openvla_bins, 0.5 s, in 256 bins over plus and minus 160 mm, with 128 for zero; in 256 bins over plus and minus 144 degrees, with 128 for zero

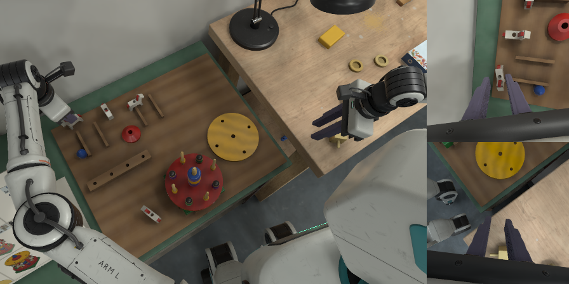R 280 -33 798, -32 28 91, 21 -91 35, 28. L -411 -79 835, -12 18 98, 72 69 -4, 32. Base. Camera 871, 7 -34 -94

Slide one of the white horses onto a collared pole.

128 128 128 128 128 128 57 128 134 143 128 128 128 64 128 128 128
